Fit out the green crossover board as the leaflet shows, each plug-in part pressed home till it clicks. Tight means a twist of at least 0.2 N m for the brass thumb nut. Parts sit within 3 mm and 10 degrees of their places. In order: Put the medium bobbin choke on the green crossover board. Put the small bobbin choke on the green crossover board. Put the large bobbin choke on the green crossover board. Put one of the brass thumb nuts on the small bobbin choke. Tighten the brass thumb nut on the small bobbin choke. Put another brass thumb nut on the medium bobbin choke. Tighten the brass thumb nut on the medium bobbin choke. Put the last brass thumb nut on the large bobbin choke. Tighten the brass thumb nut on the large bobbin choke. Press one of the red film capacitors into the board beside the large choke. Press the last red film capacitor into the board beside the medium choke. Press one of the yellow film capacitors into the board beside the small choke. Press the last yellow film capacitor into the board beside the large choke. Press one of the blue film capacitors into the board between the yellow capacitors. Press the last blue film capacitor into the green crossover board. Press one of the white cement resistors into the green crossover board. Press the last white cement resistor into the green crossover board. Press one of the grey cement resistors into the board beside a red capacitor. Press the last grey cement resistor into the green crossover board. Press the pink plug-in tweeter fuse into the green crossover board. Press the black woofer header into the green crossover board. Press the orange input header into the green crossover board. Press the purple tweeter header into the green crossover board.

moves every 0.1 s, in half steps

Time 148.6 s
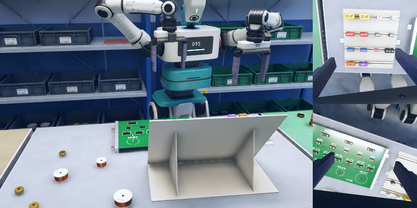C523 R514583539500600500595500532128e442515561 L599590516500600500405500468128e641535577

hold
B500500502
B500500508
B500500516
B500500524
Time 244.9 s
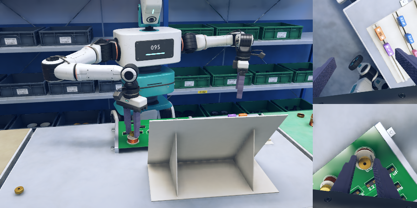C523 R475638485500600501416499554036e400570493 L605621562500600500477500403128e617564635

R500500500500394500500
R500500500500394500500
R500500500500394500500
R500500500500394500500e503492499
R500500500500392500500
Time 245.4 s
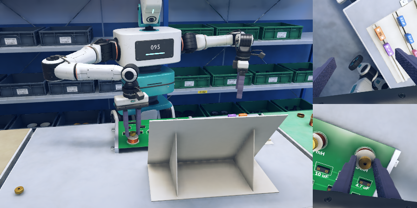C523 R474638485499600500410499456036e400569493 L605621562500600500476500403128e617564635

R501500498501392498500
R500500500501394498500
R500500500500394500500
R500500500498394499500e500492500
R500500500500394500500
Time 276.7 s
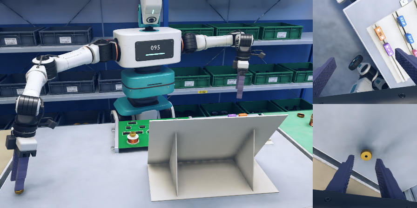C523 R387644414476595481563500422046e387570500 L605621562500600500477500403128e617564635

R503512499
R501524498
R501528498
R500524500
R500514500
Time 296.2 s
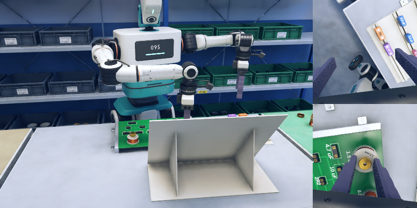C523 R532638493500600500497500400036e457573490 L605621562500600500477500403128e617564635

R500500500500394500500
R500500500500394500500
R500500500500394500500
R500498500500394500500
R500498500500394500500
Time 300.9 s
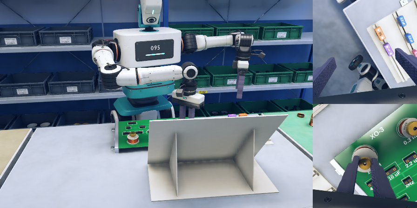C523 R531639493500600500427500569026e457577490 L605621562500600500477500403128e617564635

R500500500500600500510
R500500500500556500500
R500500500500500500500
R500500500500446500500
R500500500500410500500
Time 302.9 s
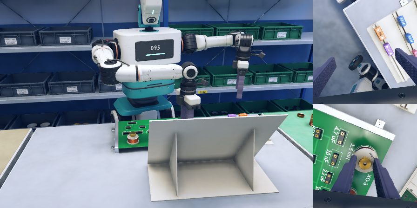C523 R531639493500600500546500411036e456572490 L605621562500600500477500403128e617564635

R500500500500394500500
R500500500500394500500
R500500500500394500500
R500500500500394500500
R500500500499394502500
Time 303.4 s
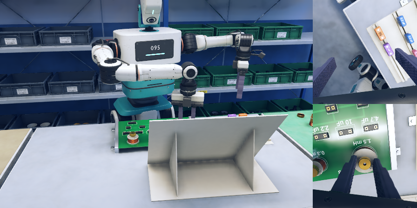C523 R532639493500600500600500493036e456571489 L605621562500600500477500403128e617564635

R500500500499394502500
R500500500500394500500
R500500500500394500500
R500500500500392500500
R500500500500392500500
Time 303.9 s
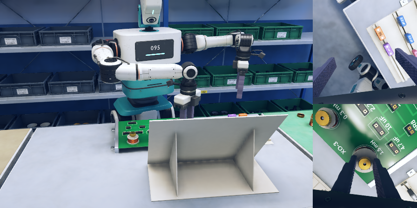C523 R532639494500600500557500582036e456570489 L605621562500600500477500403128e617564635

R500500500500402500464
R500500500500436500500
R500500500500472500500
hold
hold
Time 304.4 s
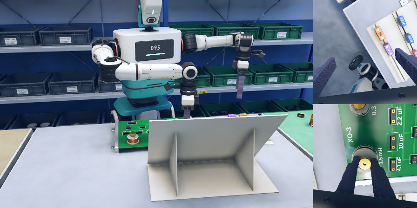C523 R531639493500600500509500600026e456570489 L605621562500600500477500403128e617564635

hold
hold
R500500500500546500500
R500500500500594500500
R500500500500608500500
R500500500500608500500
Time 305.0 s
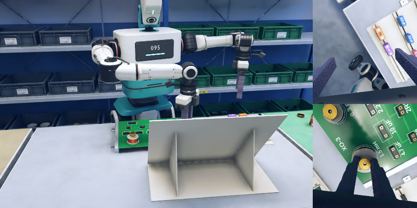C523 R531639493500600500553500585026e456570489 L605621562500600500477500403128e617564635

R500500500500608500500
R500500500500608500500
R500500500500608500500
R500500500500608500500
R500500500500608500500
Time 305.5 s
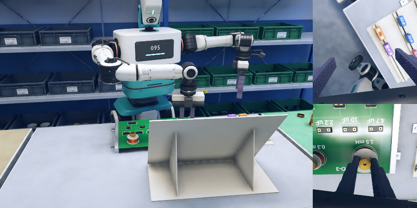C523 R531639493500600500599500487026e457571490 L605621562500600500477500403128e617564635

R500500500500608500500
R500500500500608500500
R500500500500608500500
R500500500500610500500
R500500500501610498500
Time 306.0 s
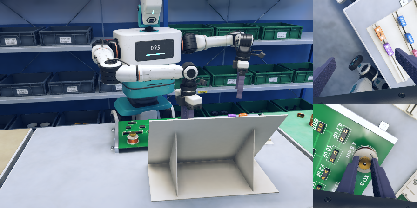C523 R531639493500600500538500408026e457572490 L605621562500600500477500403128e617564635

R500500500501608498500
R500500500500608500500
R500500500500608500500
R500500500500608500500
R500500500500608500500
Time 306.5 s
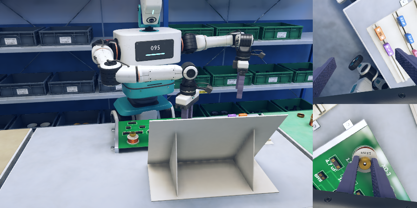C523 R531639493500600500439500420026e456573490 L605621562500600500477500403128e617564635

R500500500500608500500
R500500500500608500500
R500500500500608500500e499514502
R500500500500610500500
R500500500500610500500
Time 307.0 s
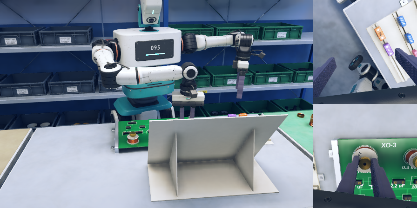C523 R531639493500600500401500513026e457576490 L605621562500600500477500403128e617564635

R500500500500608500500
R500500500500608500500
R500500500500608500500
R500500500500600500510
R500500500500554500500
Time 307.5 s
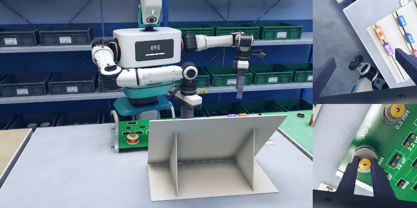C523 R531639493500600500459500591026e457578490 L605621562500600500477500403128e617564635

R500500500500500500500
R500500500500448500500
R500500500500410500500
R500500500500396500500
R500500500500394500500
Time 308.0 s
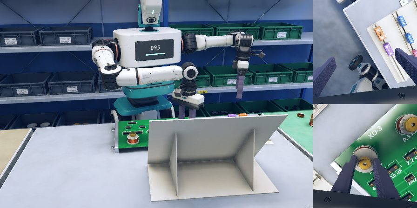C523 R532639493500600500425500567036e457577490 L605621562500600500477500403128e617564635

R500500500500392500500
R500498500500392500500
R500498500501394498500
R500500500501394498500
R500502500500394500500
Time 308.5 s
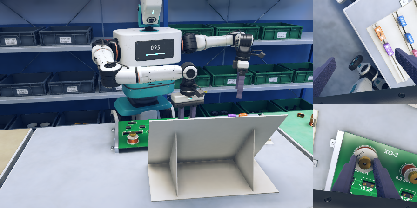C523 R531639493500600500408500460036e456574490 L605621562500600500477500403128e617564635

R500500500500394500500
R500500500500394500500
R500500500498394499500
R500500500500394500500
R500500500500394500500
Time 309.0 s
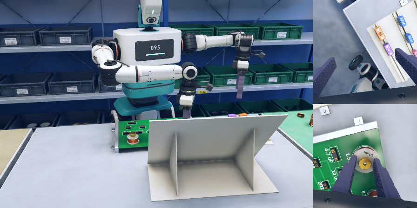C523 R531639493500600500486500401036e456573490 L605621562500600500477500403128e617564635

R500500500500394500500
R500500500500394500500
R500500500500394500500
R500500500500394500500
R500498500500394500500
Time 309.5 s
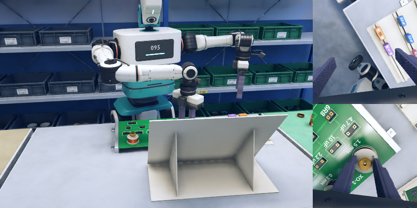C523 R531639493500600500578500437036e456572490 L605621562500600500477500403128e617564635

R500500500500392500500
R500500500500392500500
R500500500499394502500
R500500500499394502500
R500500500500394500500
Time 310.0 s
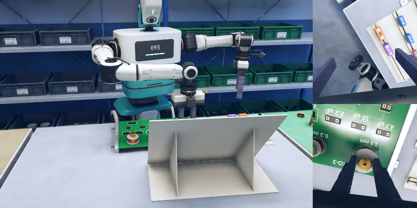C523 R532639493500600500597500525036e457570490 L605621562500600500477500403128e617564635

R500500500500394500500
R500500500500394500500
R500500500500394500500
R500500500500400500464
R500500500500436500500
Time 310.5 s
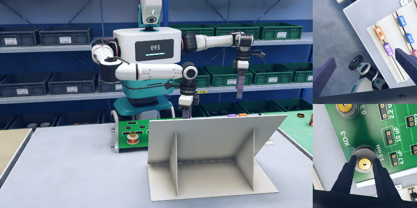C523 R531639493500600500521500598036e456570489 L605621562500600500477500403128e617564635

R500500500500474500500
R500500500500492500500
hold
hold
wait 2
R500500500500544500500
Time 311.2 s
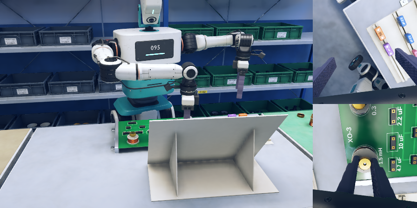C523 R531639493500600500509500600026e456570489 L605621562500600500477500403128e617564635

R500500500500588500500
R500500500500600500500
R500500500500600500500
R500500500500600500500
R500500500500602500500
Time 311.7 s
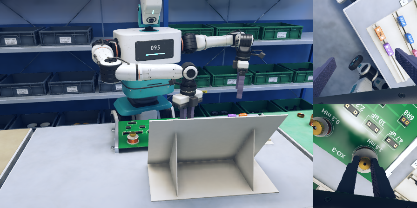C523 R531639493500600500584500554026e456570489 L605621562500600500477500403128e617564635

R500500500500602500500
R500500500500596500500
R500500500500572500500
R500500500500546500500
R500500500500536500500
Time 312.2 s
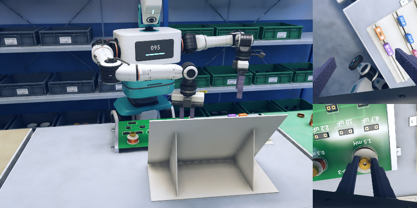C523 R531639493500600500598500481026e457571490 L605621562500600500477500403128e617564635

R500500500500534500500
R500500500500532500500
R500500500500538500500
R500500500500562500500
R500500500500588500500
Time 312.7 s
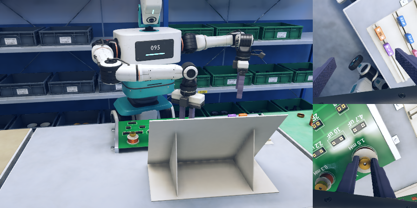C523 R532639493500600500586500449026e457571490 L605621562500600500477500403128e617564635

R500500500500598500500
R500500500500600500500
R500500500501602498500
R500500500501602498500
R500500500500602500500
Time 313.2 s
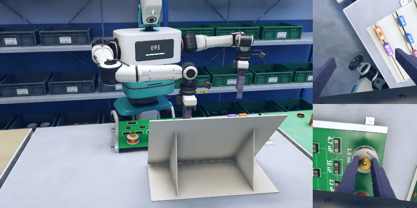C523 R532639493500600500498500400026e456572490 L605621562500600500477500403128e617564635

R500500500500600500500
R500500500500600500500
R500500500500602500500
R500500500500602500500
R500500500500602500500
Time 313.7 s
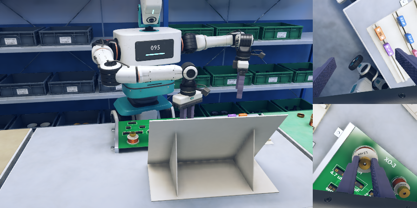C523 R532639493500600500416500446026e456574490 L605621562500600500477500403128e617564635

R500500500500600500500
R500500500500600500500
R500502500500602500500e499514502
R500502500500598500500
R500502500500574500500
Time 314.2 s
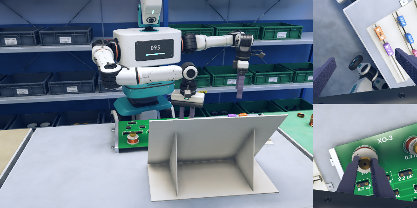C523 R531639493500600500407500536025e457576490 L605621562500600500477500403128e617564635

R500500500500476500500
hold
hold
hold
hold
R500500500500522500500
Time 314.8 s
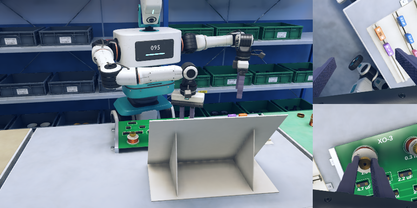C523 R531639493500600500404500527025e457576490 L605621562500600500477500403128e617564635

R500500500500544500500
R500500500500556500500
R500500500500484500500
R500500500500458500500
hold
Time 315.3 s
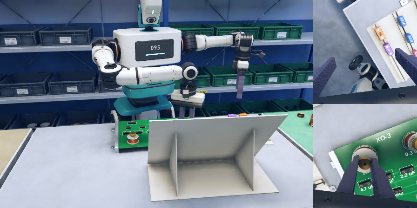C523 R531639493500600500406500535025e457576490 L605621562500600500477500403128e617564635

hold
hold
R500500500500498500515
hold
hold
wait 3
